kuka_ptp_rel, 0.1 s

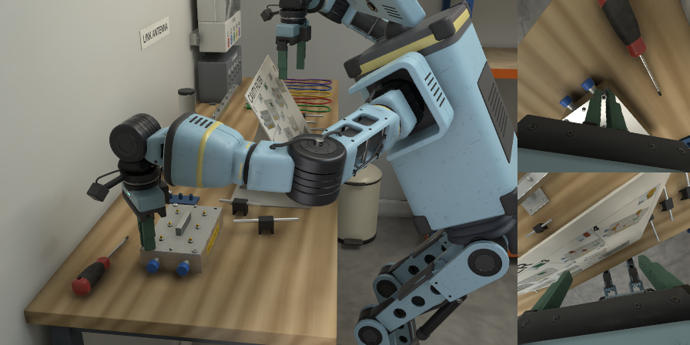R joints 143 4 -78 92 -64 101 -87, 379 52 1134, 0 0 -100, 0 -100 0, 110. L joints 84 85 -47 77 -95 97 -135, 418 659 936, 0 0 -100, 82 -58 0, 9. Torso joints 389. Base. Camera -149 1353 1468, 40 -82 -41, -90 -43 -1

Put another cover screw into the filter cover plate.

L: PTP_REL {A1 -0.22, A2 -0.01, A3 0.23, A4 -0.03, A5 0.00, A6 -0.01, A7 -9.17}
L: GRIP(19.4)
